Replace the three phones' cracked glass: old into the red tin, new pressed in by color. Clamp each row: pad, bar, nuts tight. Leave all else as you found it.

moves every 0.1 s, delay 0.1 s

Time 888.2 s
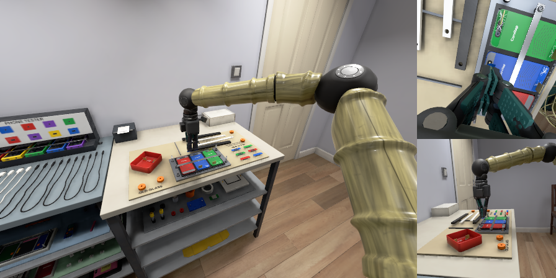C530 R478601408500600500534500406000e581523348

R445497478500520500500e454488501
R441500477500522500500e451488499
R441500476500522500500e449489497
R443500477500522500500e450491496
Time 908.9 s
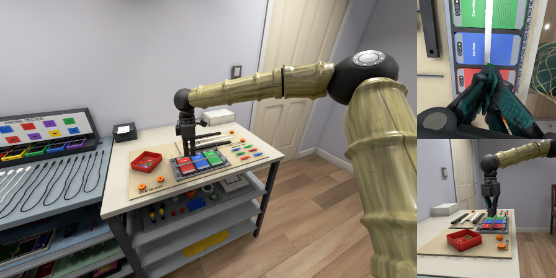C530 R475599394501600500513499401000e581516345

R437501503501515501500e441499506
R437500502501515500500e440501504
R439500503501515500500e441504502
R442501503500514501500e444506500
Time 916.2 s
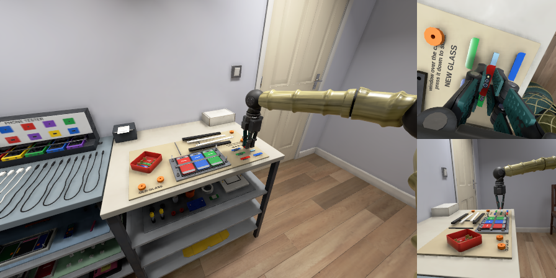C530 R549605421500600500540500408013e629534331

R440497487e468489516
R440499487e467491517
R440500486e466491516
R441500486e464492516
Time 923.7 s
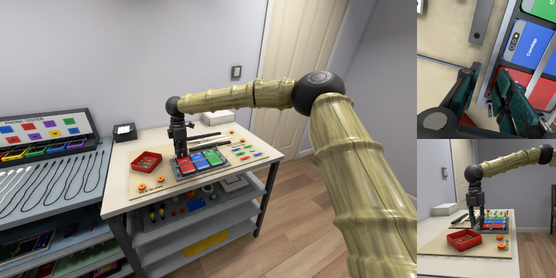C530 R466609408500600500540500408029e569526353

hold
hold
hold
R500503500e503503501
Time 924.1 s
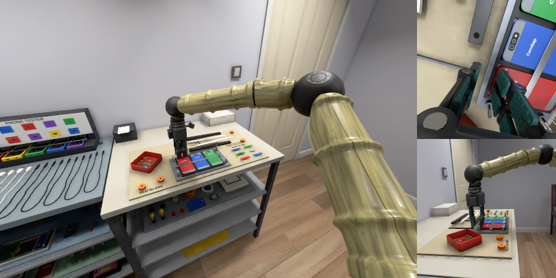C530 R466610408500600500540499408030e569527353

R500498500e503501500
R500491500501501501500e503496498
R503485500501504500500e504492495
R514481499501516500500e511486491
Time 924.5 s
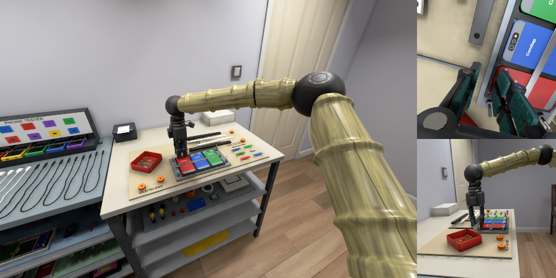C530 R466608408500600500540500408029e569526353

R525483499500528500495e519481487
R534486499500538500500e523479484
R538492499500543500500e525480483
R539496499500544500500e525481482
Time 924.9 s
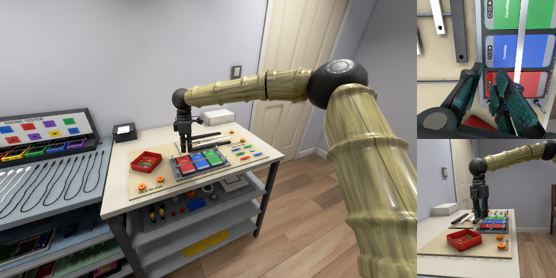C530 R475601408500600501502501400024e576519348

R540498499499545500500e523481482
R539499499499545500500e520481481
R539500499500545499500e519482481
R539500499500545499500e518483481
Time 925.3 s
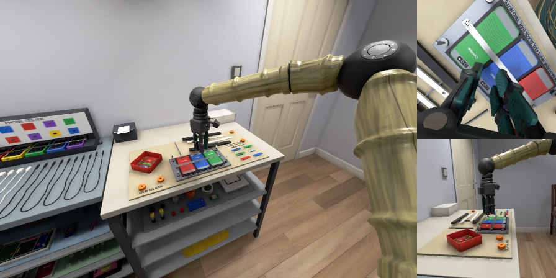C530 R493600407499600500439500421024e587511339

R539499499500545500500e516482480
R539499499500545500500e514482479
R539499499500545500500e512483479
R539500499499545499500e510483480
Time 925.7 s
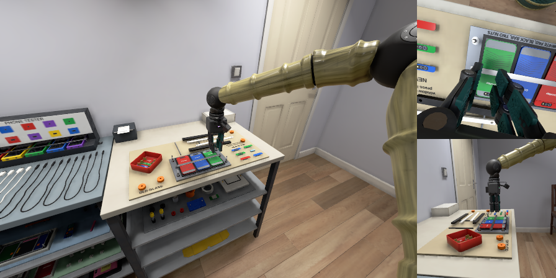C530 R510600407499600501403500477024e594503331

R539500498499545499500e508483480
R539500499500545499500e507483480
R539501499500544500500e505484481
R536502499500542500500e502485483
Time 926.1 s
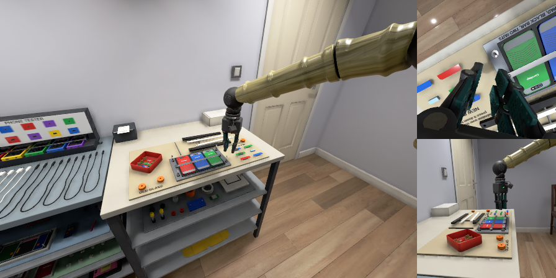C530 R527600406500600500410500544024e599496322

R532504499500538499500e499487486
R527507499500531499500e498491490
R521509499500524499500e497494494
R512510500500514500500
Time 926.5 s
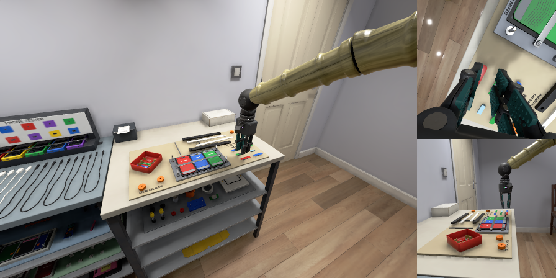C530 R542602406500600500448500586024e600490315

R504509500500505500500
R500506500
hold
hold
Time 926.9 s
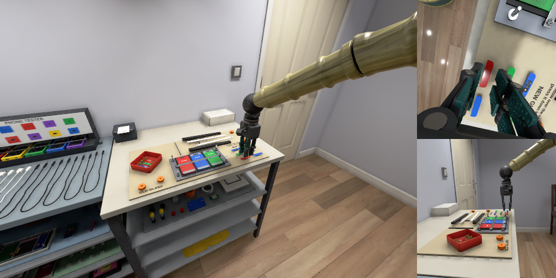C530 R545606406500600500460500592024e599490315

hold
hold
R500507500
R500515499
R500517499
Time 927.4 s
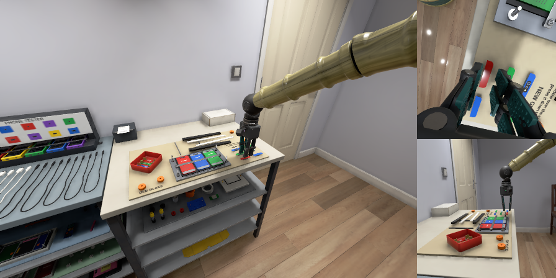C530 R545607406500600500459500591025e599490316

R500513500
R500506500
hold
hold
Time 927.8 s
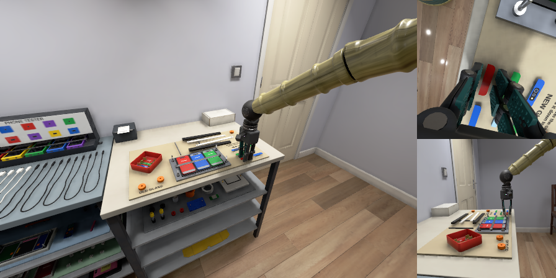C530 R545613406500600500459500591024e598492318

R500500499500500500487
hold
hold
hold
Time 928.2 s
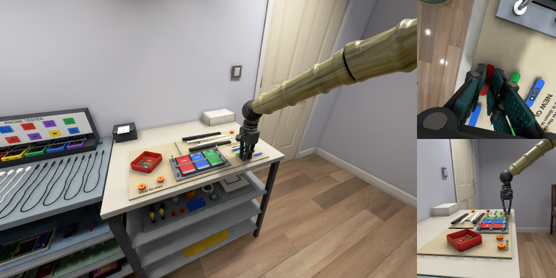C530 R545613406500600500459500591013e598492318

hold
hold
R499492500
R497484500500498500500e503497495
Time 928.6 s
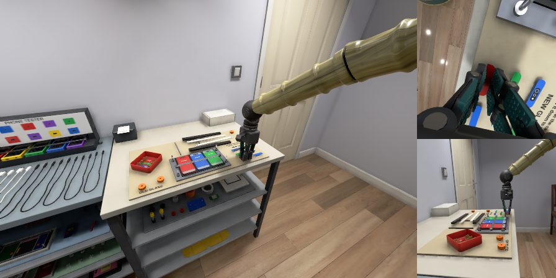C530 R545613405500600500459500591013e598492318

R490475496500488500500e507497494
R482473493500475500500e508499494
R473479489500464500500e508504499
R468490487500457500500e507509506
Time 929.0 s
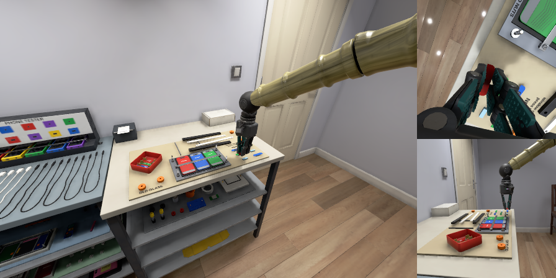C530 R540602403500600500437500578013e600490315

R466497487500455500500e505512511
R466500487500455500500e504514513
R466500486500454500500e502514514
R466500486500454500500e500514515
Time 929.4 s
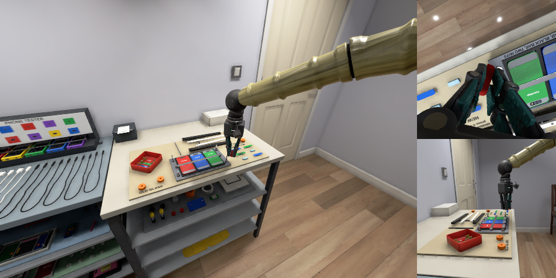C530 R525601398500600501402500521013e602495319

R466500486499454500500e498515516
R466500487499455500500e497515516
R466500487500455501500e495514516
R466500487500454501500e493514516
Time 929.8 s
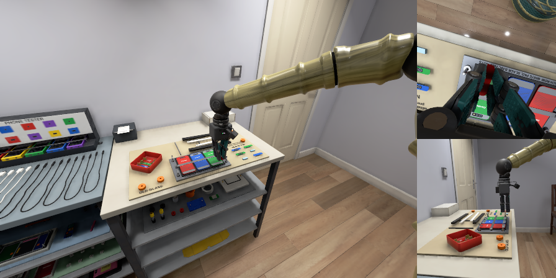C530 R510601392501600500412501453013e601501325

R466500486500454500500e491515517
R466501486499454500500e490515517
R466500487499454500500e488514517
R466500487500455501500e487514517
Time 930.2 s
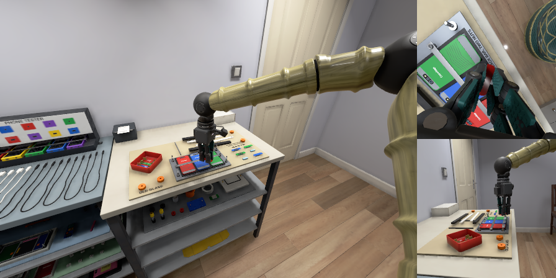C530 R495601386501600500463500407013e597507332

R468502487500458501500e487515516
R472504488500461500500e486515515
R476509491500468500500e487514514
R482512493500476500500e490512512
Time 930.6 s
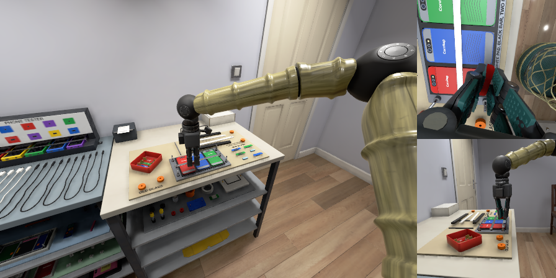C530 R482602381501600501524501403013e591513340

R490513496500486500500
R497511498
R500506499
R500502500499500501500
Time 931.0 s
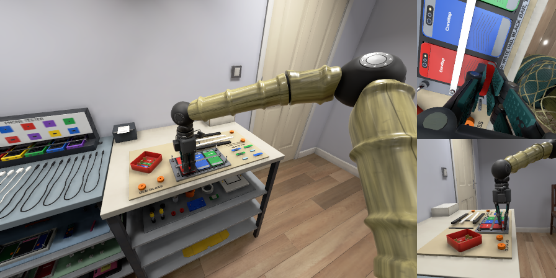C530 R478607379501600501540500408013e587517343

hold
R500500500500500500500
hold
hold
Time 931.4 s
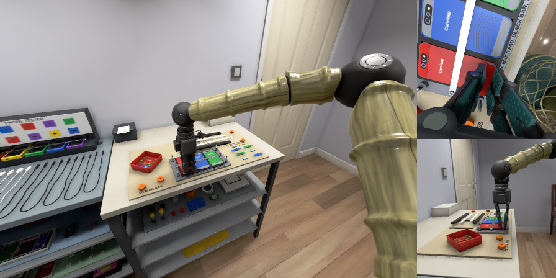C530 R478607379500600500540500408013e588517344

hold
R499504500
R499508499
hold
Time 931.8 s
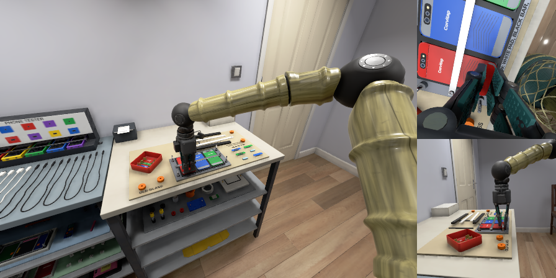C530 R478608379500600500540500408013e588517344

R500502500500500500516
hold
hold
hold
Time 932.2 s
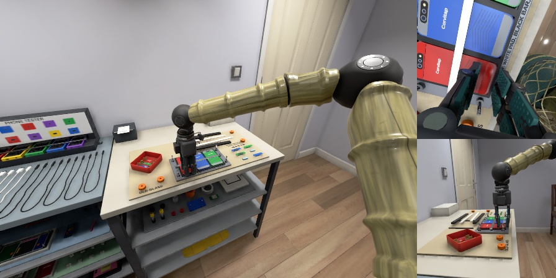C530 R478609379500600500540500408029e587518344

R500501500501500500500
R501501498505500502500
R502502496508500504500
R502503495510500505500
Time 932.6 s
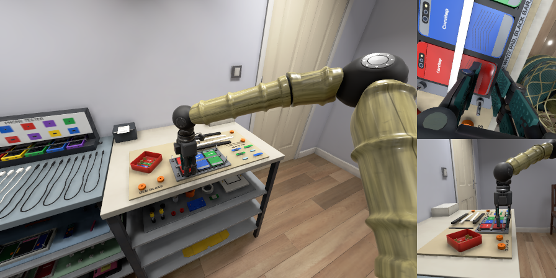C530 R478610379498600505540506409030e589517343

R502503495510500504500e511494492
R502503495506500503500
R502502495502501501500
R502502495
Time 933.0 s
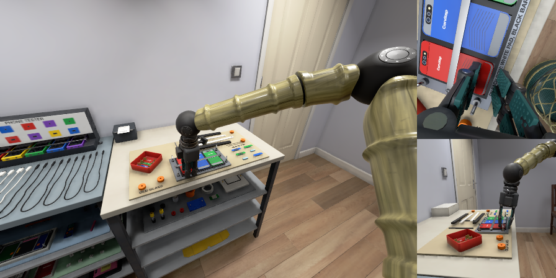C530 R479610377492598517540519410030e593514340

R502501495499500499500
R501499496496500498500
R500497498494500498500
R499497500
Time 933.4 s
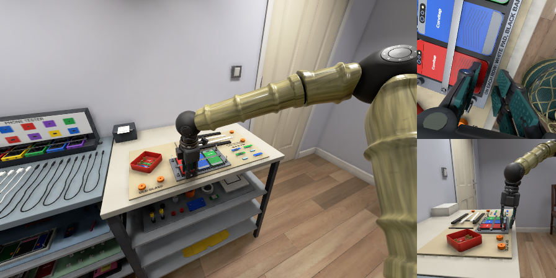C530 R480610375494599514539515409029e593514339

hold
hold
hold
R501499497495500497500
R502498495490500495500
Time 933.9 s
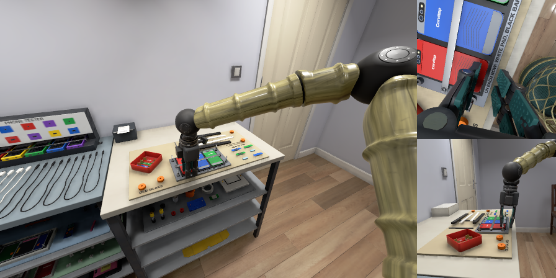C530 R480609375495599512540513409029e593514340

R501499497491500496500
R500501500495500498500
hold
R500501500
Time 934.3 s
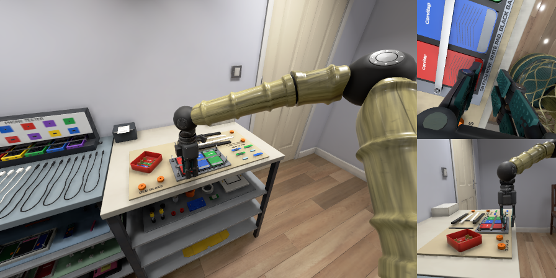C530 R480609374500600500540501408029e590516342

hold
R500501500
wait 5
R500502500
hold
R499503500
hold
R500504500
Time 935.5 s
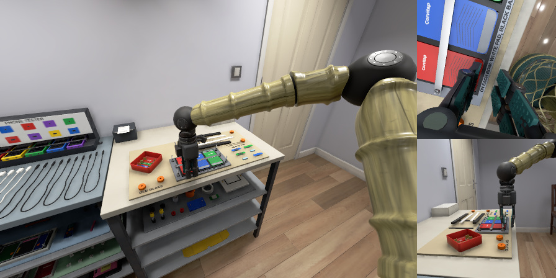C530 R480609374500600501540501408029e590516342

R500505500
R500506500
R500508500e500507504
hold
R500508499
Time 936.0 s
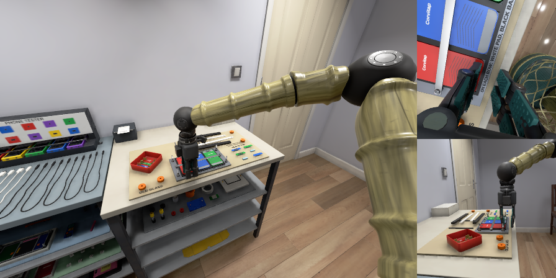C530 R480610375499600501540502408029e590516342

hold
hold
R500503499
R500498499
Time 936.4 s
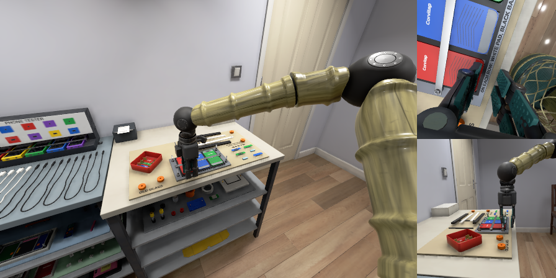C530 R480609375499600502540502408029e590516342

R500492500
R502486502
R512482511
R523481521499500500495e520502495
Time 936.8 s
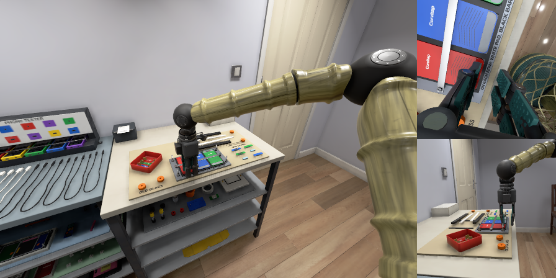C530 R481606375500600501540501408029e591515341

R534486531e526508495
R540493537e527511495
R543497539e526512495
R543499540e524512496
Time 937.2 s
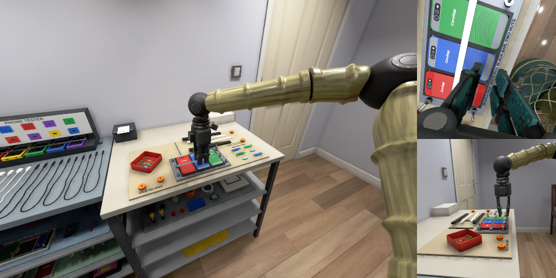C530 R494600387499600500540500408024e601518339

R543499539e521512497
R543500539e519512497
R543501540e517512498
R543501539e514512499
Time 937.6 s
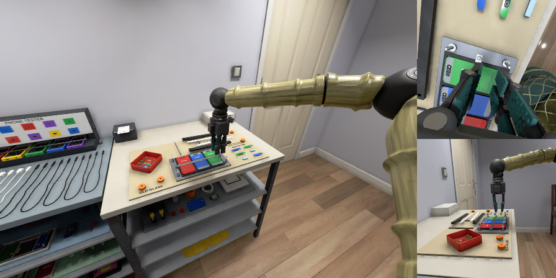C530 R513600404499600499540500408024e611523337

R539502536e511511500
R534504532e508511501
R526508525e505510502
R519511518e504509502
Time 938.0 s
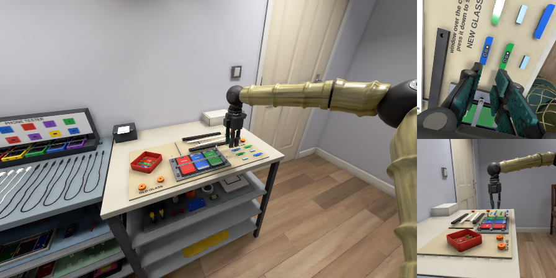C530 R531601420499600499540499408024e616529337

R510510510
R503509503
R499505500
hold
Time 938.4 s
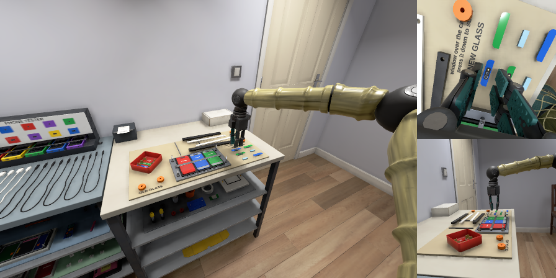C530 R537606425500600499540500408024e617532338

hold
hold
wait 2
R500508500
R501515500
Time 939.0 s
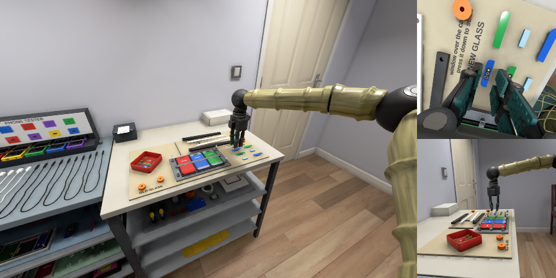C530 R536606425500600500540500408024e617532338

R501517500
R501512500
R500507499
hold
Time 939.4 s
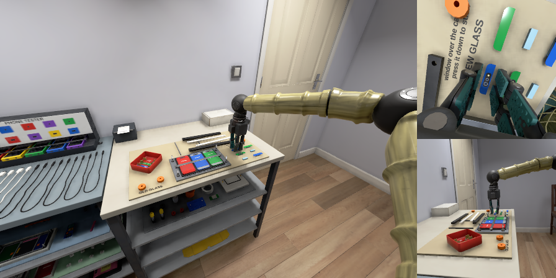C530 R537612425500600500540500408024e617534339

hold
R500499500500500500487
hold
hold
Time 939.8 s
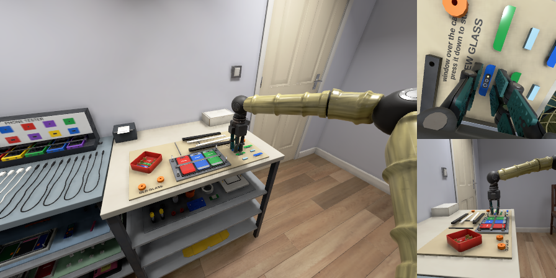C530 R537613425500600500540500408020e618534339

hold
hold
hold
R499494500e501500499
R499486500e500498499
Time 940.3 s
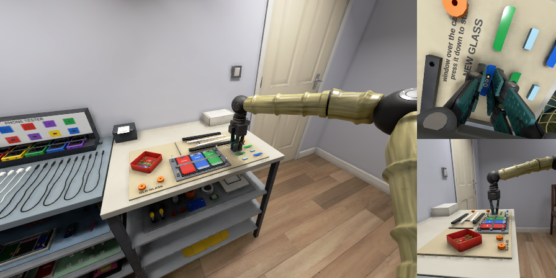C530 R537613425500600500540500408013e618534339

R494475498e497491497
R485468496e492486498
R467476490e483486503
R451491486e474488509
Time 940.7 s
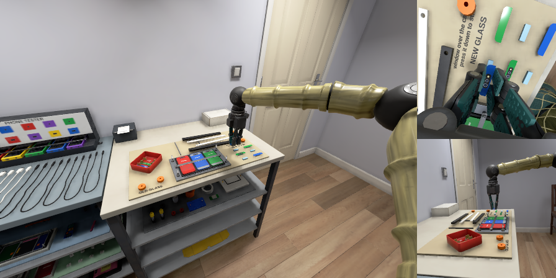C530 R532602424500600500540500408013e616531338

R443500484e468491512
R443500484e466492512
R444499483e466493512
R444499484e465493511
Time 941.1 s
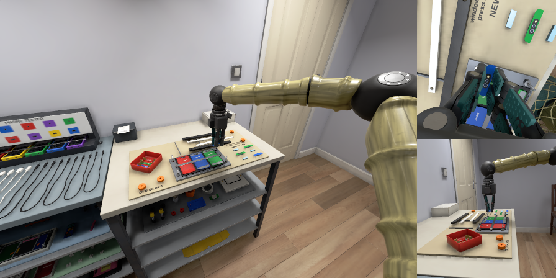C530 R508601417500600500540500408013e603526343

R448501485e466495510
R455503486e470497509
R467508490e478500507
R479514494e485503506
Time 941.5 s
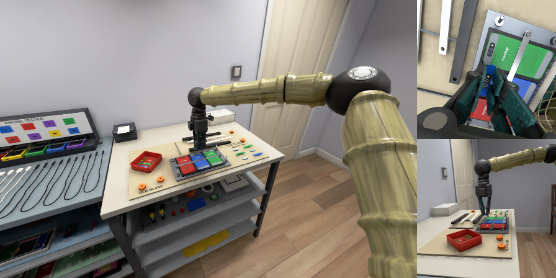C530 R487602411500600500540500408013e588524347

R490515497e494506505
R497510499
R500504500
R500501500
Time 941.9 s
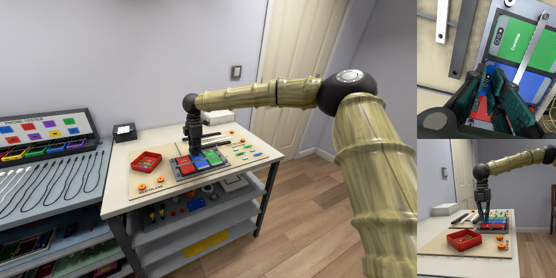C530 R483607410500600500540500408013e584526349

hold
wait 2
R500503499
R501505500
R501506500
